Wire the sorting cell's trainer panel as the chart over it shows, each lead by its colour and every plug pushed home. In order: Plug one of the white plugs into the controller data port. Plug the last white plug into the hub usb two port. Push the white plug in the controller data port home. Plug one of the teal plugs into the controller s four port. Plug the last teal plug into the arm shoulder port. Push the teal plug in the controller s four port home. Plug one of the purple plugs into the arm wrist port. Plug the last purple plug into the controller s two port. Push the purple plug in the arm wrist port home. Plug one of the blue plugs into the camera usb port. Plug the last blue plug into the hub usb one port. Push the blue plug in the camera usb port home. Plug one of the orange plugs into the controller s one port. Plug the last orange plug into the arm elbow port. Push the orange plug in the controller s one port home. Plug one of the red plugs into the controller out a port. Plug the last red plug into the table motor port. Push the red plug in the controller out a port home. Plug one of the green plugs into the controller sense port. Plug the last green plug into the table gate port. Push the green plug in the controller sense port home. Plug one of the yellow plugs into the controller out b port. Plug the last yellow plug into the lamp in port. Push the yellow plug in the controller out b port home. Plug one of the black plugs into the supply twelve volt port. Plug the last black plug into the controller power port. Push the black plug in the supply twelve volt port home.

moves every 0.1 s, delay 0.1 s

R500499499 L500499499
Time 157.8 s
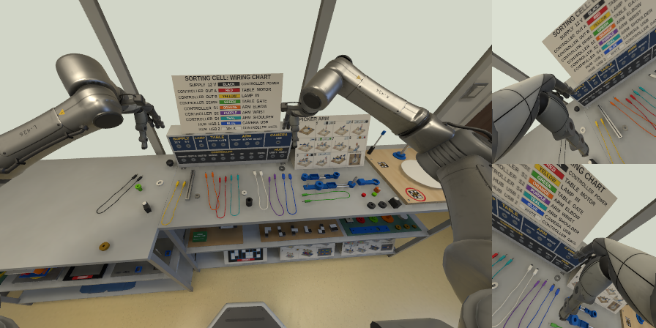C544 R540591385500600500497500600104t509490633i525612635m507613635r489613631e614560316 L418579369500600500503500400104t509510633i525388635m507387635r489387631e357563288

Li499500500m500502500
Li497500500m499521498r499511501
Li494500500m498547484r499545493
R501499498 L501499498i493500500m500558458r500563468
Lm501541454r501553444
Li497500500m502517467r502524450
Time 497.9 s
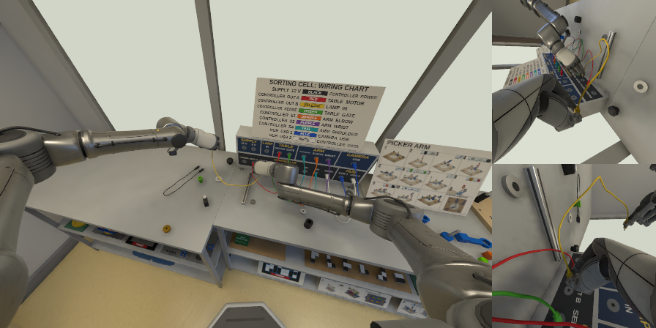C544 R519657403512565575402497518000t517541634i517561637m507548568r489546560e601607304 L461620406513566574404489526000t517459634i517439635m507451568r489453560e378555312

R502503506t507531486i507468484 Lt503469485
Rt506523491i504475490m500501499r500501499 Lt503469485
Rt506516494i503482493 Lt503469485
Rt506516494m500500499 Lt503469485
Rt506516494i502480492 Lt503469485
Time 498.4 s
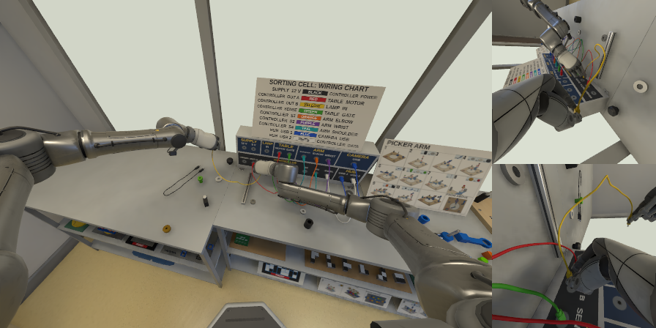C544 R519659406512565575402497518000t517540634i517561636m507549567r489547560e599607305 L460620406513566574404489526000t517459634i517439635m507451568r489453560e378555312

Rt506517494i503482493 Lt503469485
Rt506517494m500500501 Lt503469486
R499498500t506517494i502481493 Lt503469486
Rt506517494i503482493 Lt503469486
Rt506517494 Lt503469485
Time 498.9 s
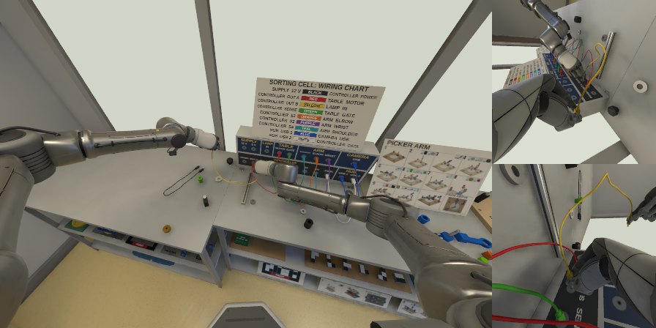C544 R519659406512565575402497518000t517540634i517562636m507549568r489547560e599607305 L460620406513566574404489526000t517459634i517439635m507451568r489453560e378555312

Rt506517494 Lt503469485
Rt506517494 Lt503469485
Rt506517494 Lt503469485
Rt506517494 Lt503469486
Rt506517494 Lt503469486
R503499501499500501500t506517494 Lt503469486
R506499504499501502500t506517494 Lt503469485
R506498505499501501500t506517494 Lt503469485
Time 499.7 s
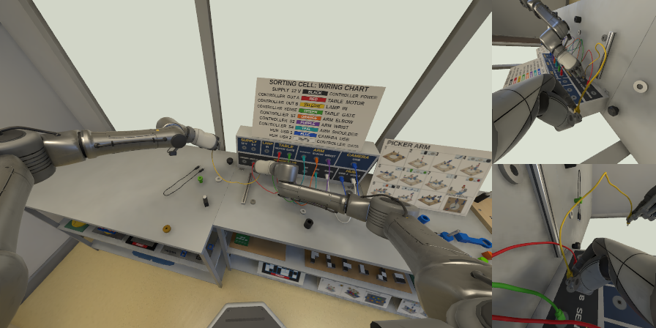C544 R520659407511566575402496518000t517540634i517562636m507549568r489547560e599606305 L460620406513566574404489526000t517459634i517439635m507451568r489453560e378555312

R504499505t506517494 Lt503469485
R502499504t506517494 Lt503469485
R502499504t506517494 Lt503469486
R502499504t506520493i504478492r500499501 Lt503469486
R503500504t507523491i505475490 Lt503469486
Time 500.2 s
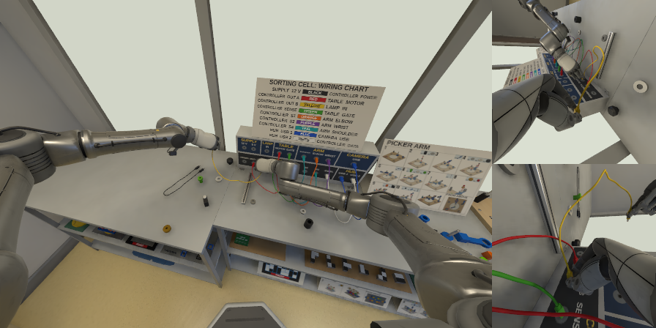C544 R521658409511566574402496519000t517541634i517562636m507549568r489547560e599605307 L460620407513566574404489526000t517459634i517439635m507451568r489453560e378555312

R503500504t507526489i505471487 Lt503469486
Rt507529487i506468484 Lt503469485
Rt507532485i507465482 Lt503469485
Rt507533484i507464481 Lt503469485
Rt508533484 Lt503469486
Lt503469486
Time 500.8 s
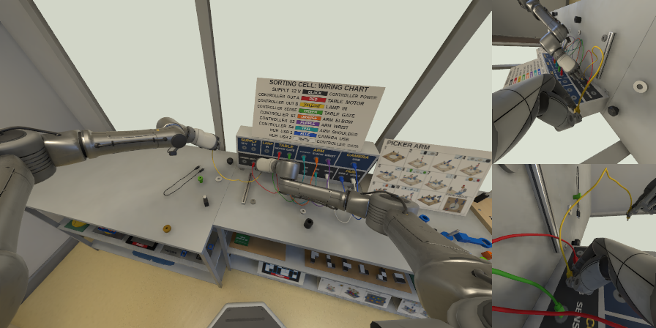C544 R521659410511566574402496519000t517541634i517561636m507549568r489546560e599605307 L460620407513566574404489526000t517459634i517439635m507451568r489453560e379555312

Lt503469486
R502500503 Lt503469486
R502500504 Lt503469485
R503500504 Lt503469485
Lt503469485
R502500503 Lt503469486
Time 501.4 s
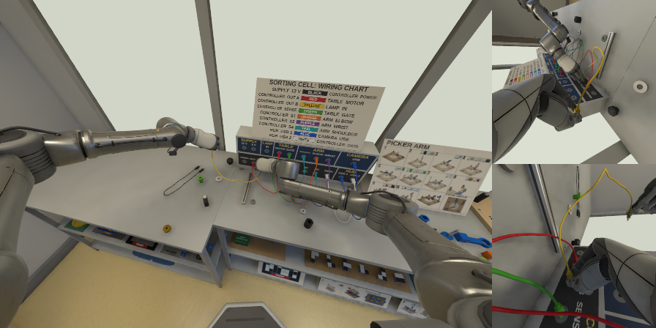C544 R521659410511566574402496519000t517541634i518561636m507549568r489546560e599605307 L460620407513566574404489526000t517459634i517439635m507451568r489453560e379555313

R502499502 Lt503469486
R501499501t504517494i503481493 Lt503469486
Rt500501500i500499500 Lt503469486
Rt500499500i500501500 Lt503469486
Lt503469485
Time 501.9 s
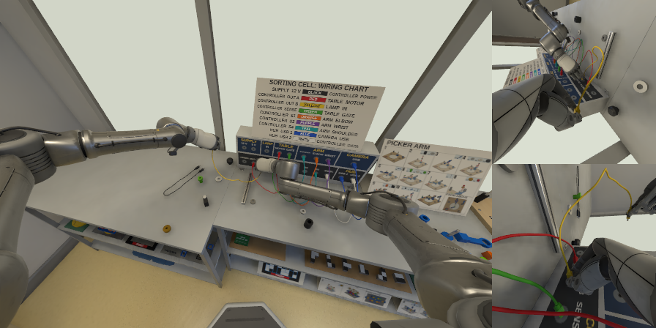C544 R521659410511566574402496519000t517540634i517563637m507549568r489546560e598605307 L460620407513566574404489526000t517459634i517439635m507451568r489453560e378555312

Rt500499499i500500499 Lt503469485
Ri500500499 Lt503469486
R501499499t499496499i499504499m500500501 Lt503469486
Rt499494500i499505499m500501504r500498505 Lt503469486
Rm500498507r500499506 Lt503469486
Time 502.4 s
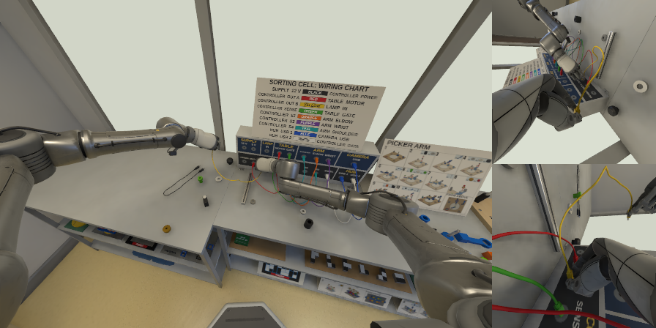C544 R521659410511566574402496519003t517538634i517565636m507549568r489546560e598605307 L460620406513566574404489526000t517459634i517439635m507451568r489453560e378555312

Rt500499501i500501500m500496506r500499506 Lt503469486
R499500498i500499500m500498506r500499506 Lt503469486
R499501496500501500500i500498500m500500505 Lt503469486
R499501495t500502500i500497500m499501505r500499504 Lt503469486
Rt501505500i500495500 Lt503469486
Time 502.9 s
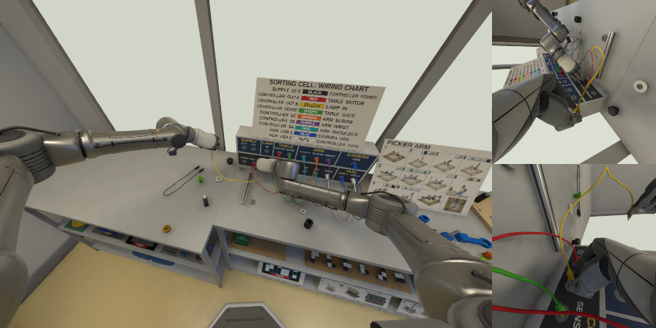C544 R521659409512566574402496520006t516535634i517567636m507547578r489544570e598606306 L460620406513566574404489526000t517459634i517439635m507451568r489453560e378555312

Rt501505500i500495500r500500501 Lt503469486
Rt501505500i501494500 Lt503469486
Rt501505500i500499500 Lt503469486
Rt501511496i502488496m500500498r500500498 Lt503469486
Rt502523490i504476489m501500496r500500497 Lt503469486
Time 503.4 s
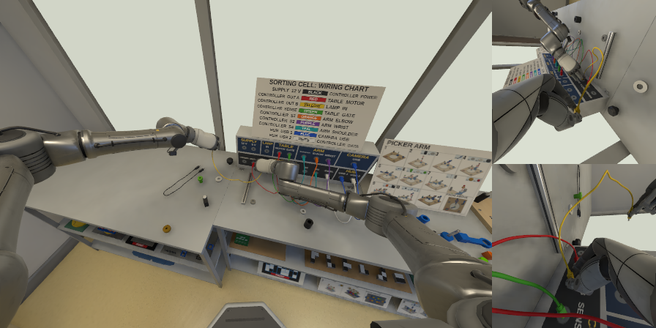C544 R521659409512566574402496520000t517539635i517563636m506547581r489544572e598606306 L460620406513566574404489526000t517459634i517439635m507451568r489453560e378555312

Rt504532484i507467483r500500497 Lt503469486
R500499500t504531485i505468483m500500497r500500497 Lt503469486
R501499502500497500500t504531485i504468483m500500497r500500497 Lt503469486
R503499504500495500500t504531485m500500497r500500497 Lt503469486
R504498505501494500500t504531485m500500497r500500497 Lt503469486
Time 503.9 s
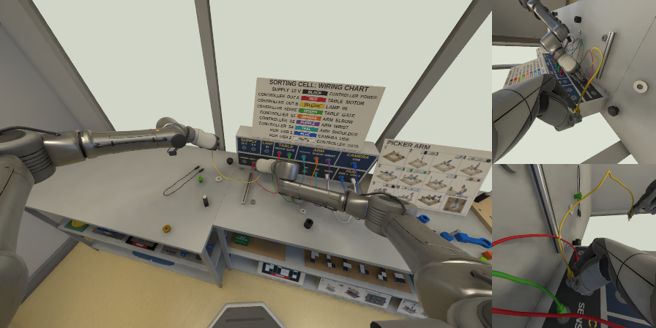C544 R521660409510566574402496517000t517541634i517562635m507547575r489544567e599604307 L460620406513566574404489526000t517459634i517439635m507451568r489453560e378555312

R505499506501494500500t504531485m500500497r500501497 Lt503469486
R505499507500495500500t504531485m500500497r500501497 Lt503469486
R505499507500496500500t504530485m500500497r500501497 Lt503469486
R504498507501497500500t504530486m500500497 Lt503469486
R503499506501497500500t504531485m500501497r500501498 Lt503469486
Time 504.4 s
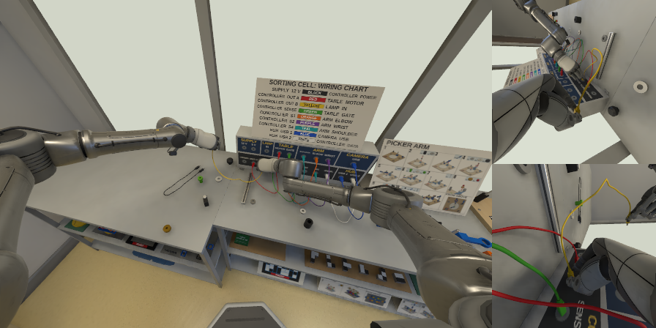C544 R522659411504566575400496509000t517542633i517562635m507547571r489545562e600600310 L460620407513566574404489526000t517459634i517439635m507451568r489453560e378555313

R503498505500496500500t504531485 Lt502469486
R503499506500498500500t504531485r500502499 L501499499t502469486
R503499506500502499500t504531485 Lt502469486
R502499505500504499500t504530485 Lt502469486
R500500503501505500500t503530486 Lt502469486
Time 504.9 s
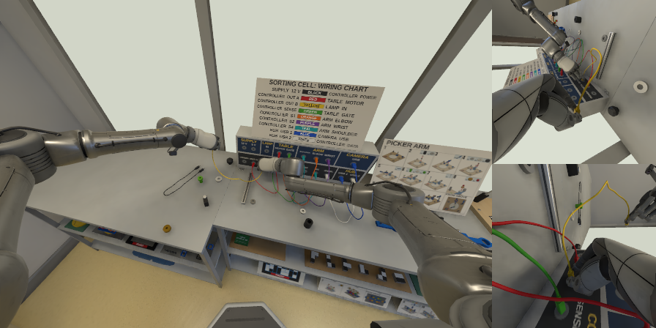C544 R522659411502566575400496506000t517542633i517562635m507548568r489547560e600599311 L460620407513566574404489526000t517459634i517439635m507451568r489453560e379555313

R500499502501504500500t501516494i503483493 Lt502469486
Rt500501500i500500501 Lt502469486
Rt500499500i500501500 Lt502469485
Lt502469485
Rt500499500i500500499 Lt502469486
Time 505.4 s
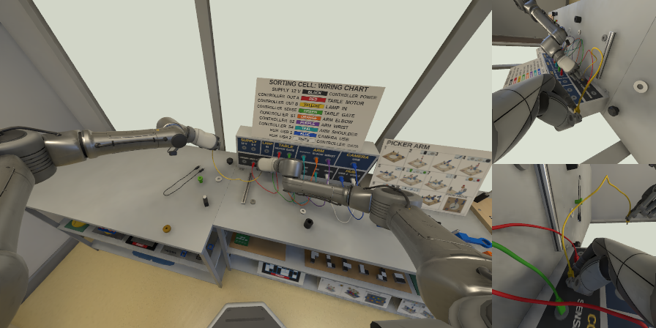C544 R522659411505566575401496510000t517541633i517565636m507548568r489547560e600601309 L460620407513566574404489526000t517459634i517439635m507451568r489453560e378555312

Rt500498500 Lt502469486
Rt499494500i499504499m500500501 Lt502469486
Rt498488500i499508499m500499505r500498505 Lt502469486
Rt497484501i499510499 Lt502469486
R501499500t497483502i500505500m500499508r500499506 Lt502469486
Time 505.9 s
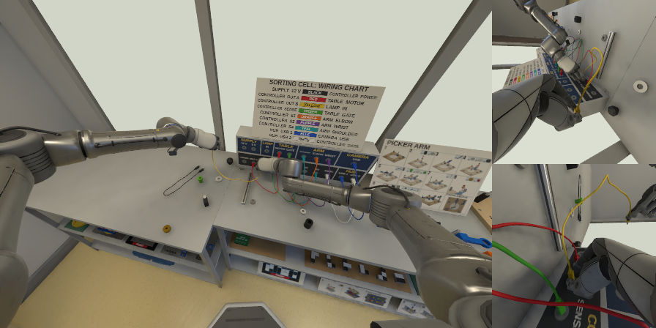C544 R522659411505566575401496510007t516536632i516572635m507547572r489545564e600601309 L460620406513566574404489526000t517459634i517439635m507451568r489453560e378555312

Rt497483502r500499506 Lt502469485
Rt497485503m500500506r500499505 Lt502469485
R502500501500503500500t498486502m499500502r500499504 Lt502469486
R500500499500508500500t498487502m499500502r500499502 Lt502469486
R500500498500509500500t498487502 Lt502470486
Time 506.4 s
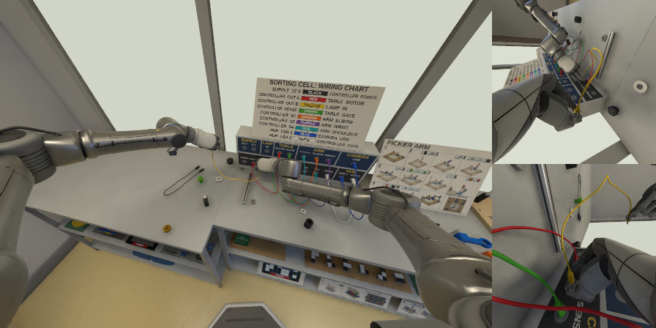C544 R521659411507566575401496513017t515527633i517574635m507547579r489544571e600602309 L461620407513566574404489526000t517459634i517439635m507451568r489453560e379555312

R500499498500506500500 Lt502469486
Rt500497501 Lt502469486
Rt500501500 Lt502469486
Rt501504500 Lt502469486
Rt501506500 Lt502469485
R500498498t501508499 Lt502469485
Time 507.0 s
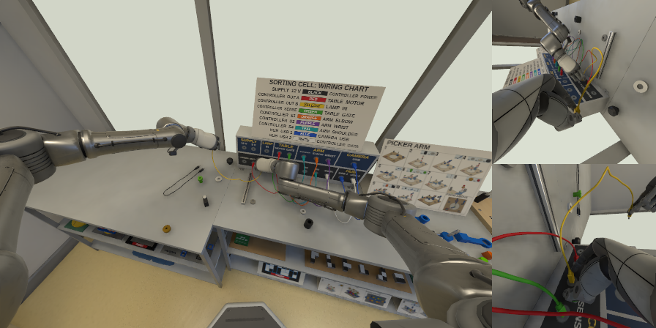C544 R521659410512566574402496520024t513520635i517574635m506547580r489543571e598606306 L460620406513566574404489526000t517459634i517439635m507451568r489453560e378555312

R499494495500499500500t501507499 Lt502469486
R497488492501499499500 L502499498t502469486
R495479488501499499500 L504499497t502470486
R495469485501498499500 L509500496t502469486
R499458484 L516500495t502469486
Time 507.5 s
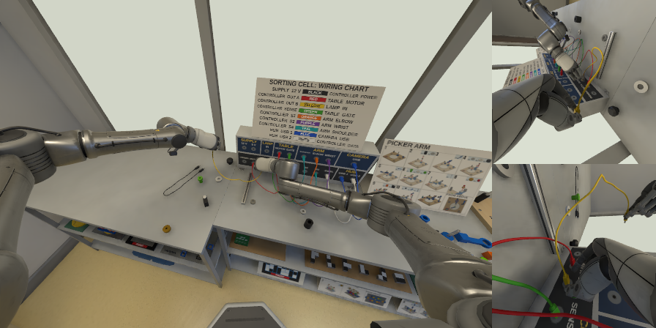C544 R520655407512565575402496519016t515527634i517574635m506547580r489543571e600605306 L461620406513566574404489526000t517459634i517439635m507451568r489453560e379555312

R502451485e520466509 L523501494t502469486
R503445485e521461509 L528502493t502469485
R504443486e519460509 L530503492t502469485
R504442486e518459507 L530502492t502469486
R504442486e516458506 L530503492t502470486
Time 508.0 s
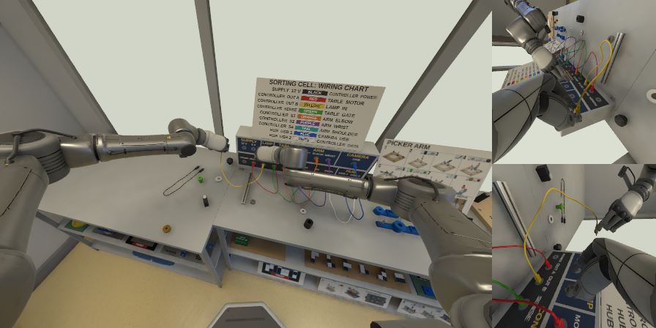C544 R521627399511565575402497518016t515528634i517574635m506547580r489543571e613584309 L474621404513566574404489526000t517459634i517439635m507451568r489453560e384561316

R504442486e514458505 L531503492t502470486
R504445486e513459503 L534503492t502469486
R504448487 L540504490t502469486
R504453489 L547504489t502469486
R503457490 L552505488t502470485i507532482
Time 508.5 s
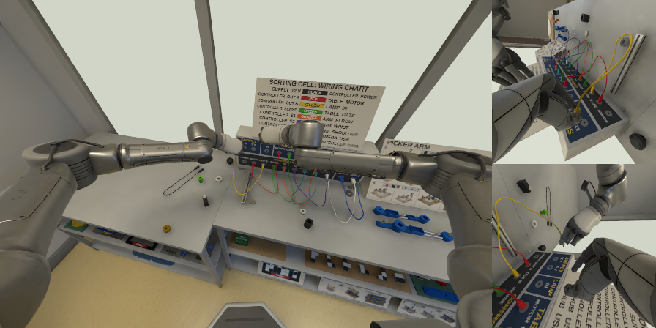C544 R523602393511565575402497518016t515528634i517574635m506547580r489543571e619568310 L490623401513566574404489526000t517459634i517439635m507451568r489453560e392569319

R502461490 L553505489t502469485
R502464491 L551506491t502469486
R502470492 L544508496t502469485i506531483
R501479494 L532510504t502469485
R500488496 L520512511t502469485
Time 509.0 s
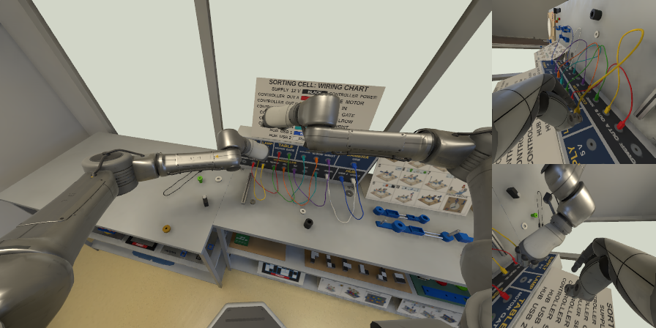C544 R524583389511565575402497518016t515528634i517574635m506547580r489543571e622554309 L516627397512566574404489526000t517460634i517439635m507451568r489453560e411580324

L510513516t502469485
R498498499 L504512517t502469485
L501508514t502469485
L500504508t502469485
Lt502469485
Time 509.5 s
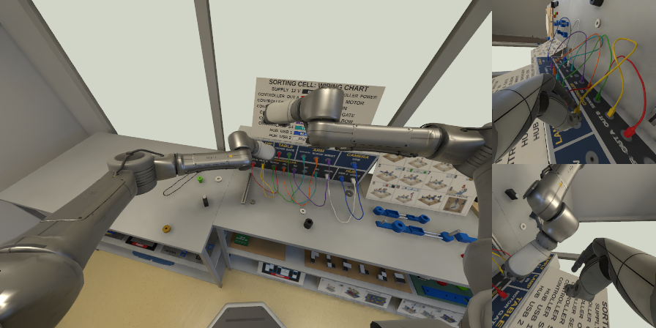C544 R524580388511565575402497518016t515528634i517574635m506547580r489543571e622551309 L522634404513566574404489526000t517460634i518439635m507451568r489453560e422581326

Lt503469485
L499499498t503469485
Lt503469485
R499499499 Lt503469485
Lt503469485
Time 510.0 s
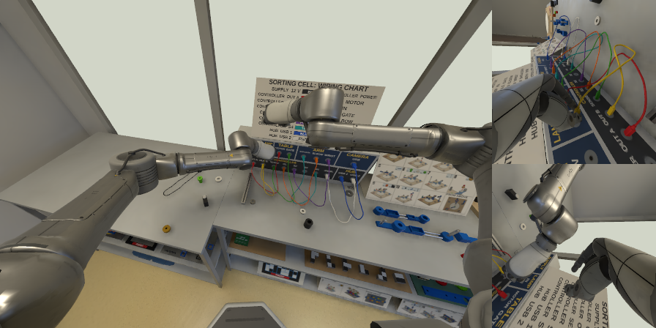C544 R524580388511565575402497518016t515528634i517574635m506547580r489543571e622551309 L522634405513566574404489526000t517460634i518439635m507451568r489453560e422581326

R498498499 L498499499t503469485
Lt503469485
L498499498t503469485
Lt503469485
Lt503469485
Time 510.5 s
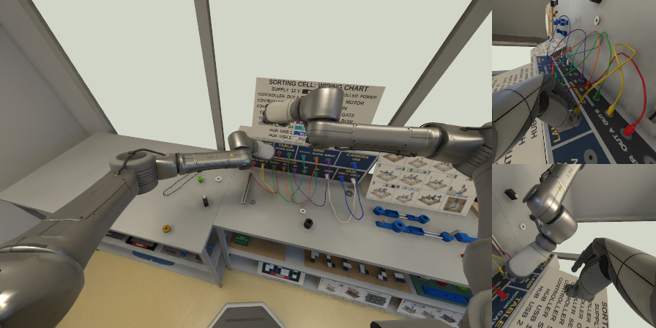C544 R524580388511565575402497518016t515528634i517574635m506547580r489543571e622551309 L522634405513566574404489526000t517460634i518439635m507451568r489453560e422581326

L499499499t503469485
Lt503469485
Lt503469485
L499499498t503469485
L499499500t503469485
L500498503499500500500t503469485
L501498505498500501500t503469485
L501498506t503469485
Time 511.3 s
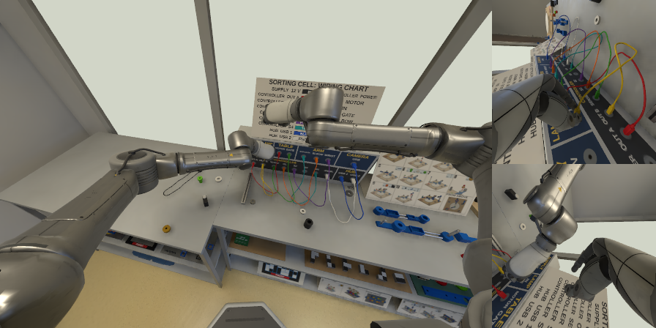C544 R524580388511565575402497518016t515528634i517574635m506547580r489543571e622551309 L522634406513566574404489526000t517460634i518439635m507451568r489453560e422580327

L501498505t503469485
L499498504t504469485
L499498505t504469486
L500499507t504469486
L500500507t504469486
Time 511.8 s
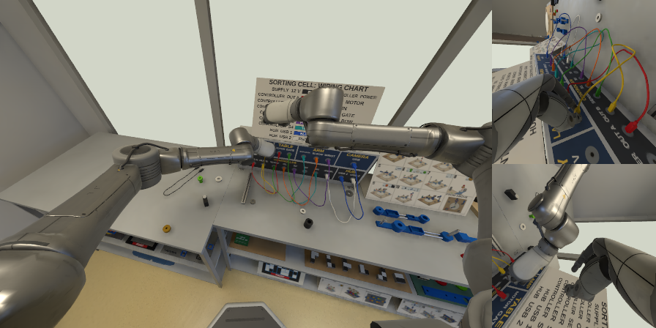C544 R524580388511565575402497518016t515528634i517574635m506547580r489543571e622551310 L523634409512567573404488527000t517459634i518439635m507451568r489453560e426577329

Lt504469486
Lt504469486
Lt504469486
Lt504469486
Lt504469486
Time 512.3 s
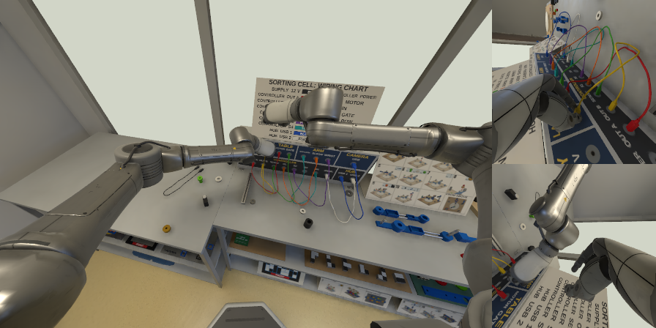C544 R524580389511565575402497518016t515528634i517574635m506547580r489543571e622551310 L523634410512567573404488527000t517459634i518439635m507451568r489453560e427576329

Lt504469486
R499500499 L499499502500502500500t504469486
L498499502500506500500t504469486
L498499503499508500500t504469486
L498500504499507500500t504469486
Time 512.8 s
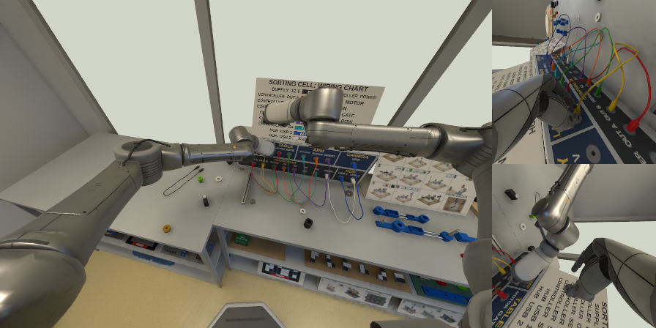C544 R524580388511565575402497518016t515528634i517574635m506547580r489543571e622552310 L523634410515568572405488530000t517459634i518439635m507451568r489453560e427574330

L499499505500505500500t504469486
L499499505500504500500t504470486
L499498505500504500500t504470486e509498502
L500499506500504500500t503470486i505532484
Lt503470486
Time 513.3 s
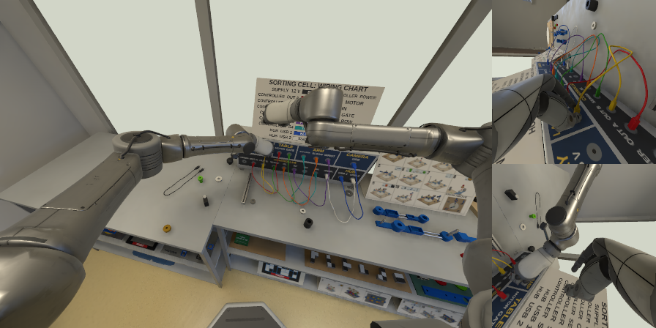C544 R524580389511565575402497518016t515528634i517574635m506547580r489543571e622552310 L523634411522569569409489539000t517458633i518438635m507451568r489453560e429569332

L501499506501499500500t503470486
L501499506501496501500t503471486
L501499503502495500500t503471486i506534483
L501500501502496500500t501484493i502520492
Lt500498500i500502500
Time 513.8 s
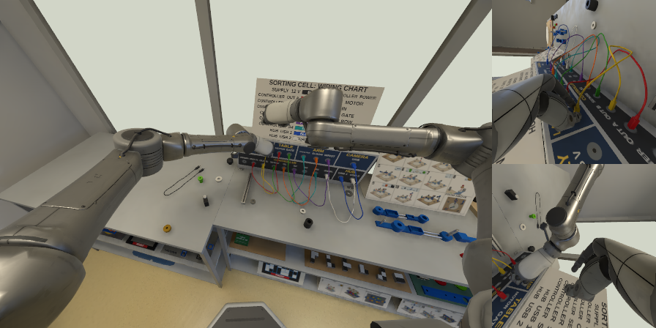C544 R524580389511565575402497518016t515528634i517574635m506547580r489543571e622552310 L523634411520569570408489537000t517457633i518437636m507451568r489453560e429567332

Lt500500499i501499500
Lt500500499i501499500
Lt500501500i501500500
Li500500499
Lt499505501i500496499
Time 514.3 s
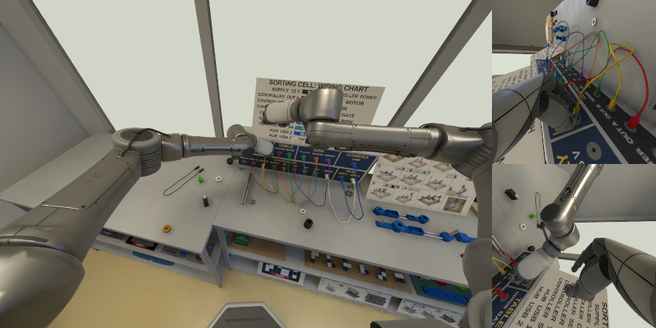C544 R524580388511565575402497518016t515528634i517574635m506547580r489543571e622552309 L523634411519568571407488536000t517458632i518434636m507451567r489453560e429567331

Lt498512501i499493499m500501505r500502505
Lt497517502i498491500r500503507
Lt497519502i499496500m500502508r500503507
L498498500500499500500t496519503m500502505r500501506
Lt497519503i500501500m500502505
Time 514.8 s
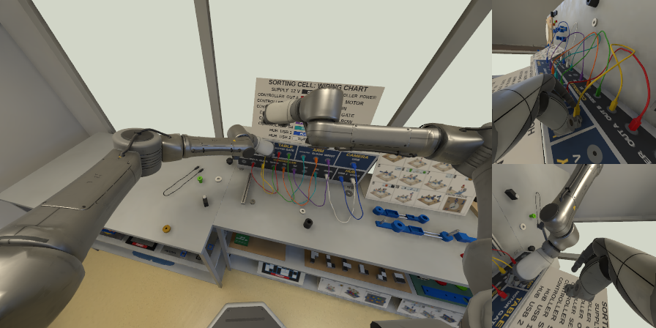C544 R524580388511565575402497518016t515528634i517574635m506547580r489543571e622552310 L523635411519568571407489536009t516464632i517426635m507453574r489457568e428567331

L497498501501497500500t497519503m500500502r500500503e502498501
L498499498501493500500t497518503m500500502
L499499497502491500500t497518502m500499502
Lt498514501
Lt499507500
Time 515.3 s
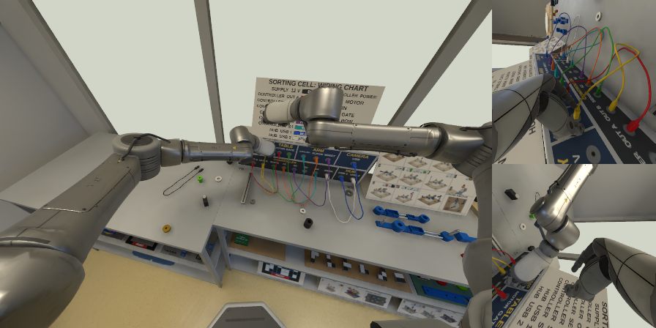C544 R524580388511565575402497518016t515528634i517574635m506547580r489543571e622551309 L523634410511568573404488526025t513481635i517426636m507454578r489457571e427570330

Lt500502501m500499501
Lt500499501
Lt501497500
Lt501495500
L499497498t501494499
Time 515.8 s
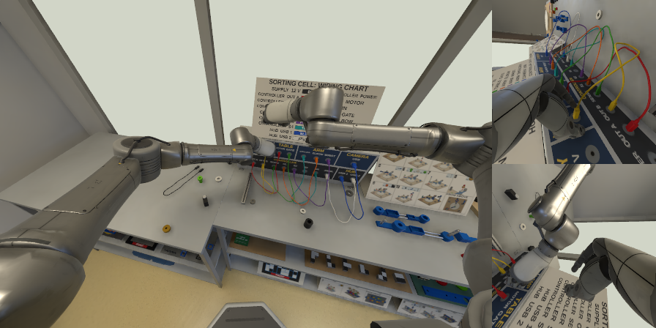C544 R524580388511565575402497518016t515528634i517574635m506547580r489543571e622551309 L523634410511567573404488526025t513481635i517426636m507453580r489457571e427572330

L499494494t501492499
L499490488501501499500t501493499
L497485479
L494481470501500499500
L491480462
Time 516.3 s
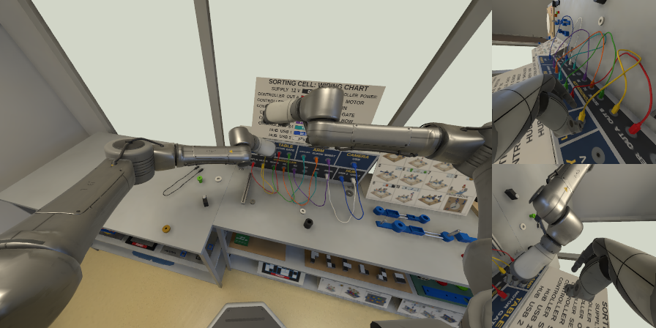C544 R524580388511565575402497518016t515528634i517574635m506547580r489543571e622551309 L522629404512566574404489526017t515472634i517426636m507453580r489457571e422573328

L490479457
L490473458
R499499499500501501500t500499500 L490470464500499499500t500498500i499503500
R497498499499501502500 L488472475499497497500t500495499i500505499
R496498499498502503500 L485479487497493494500t500500499i500501500
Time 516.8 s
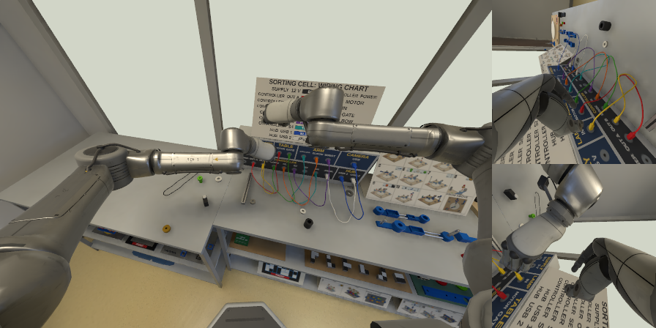C544 R524580388511566575402495519017t515527634i517574635m506547580r489543571e622552309 L517615384512566574403491524013t515470634i516429635m507453580r489457571e405575324

R494498500497504504500 L481491497496489491500t500499500i500502500
R493498500496505505500 L478500503496487489500t500492498i501509498m500500499r500500498
R492498500495505506500 L476505505496486488500t500500501i500501500m500500501r500500501
R491497499495505506500 L476506506495485488500t500501501r500500501
R492497499495505506500 L476507506495485488500i499495501r500500501
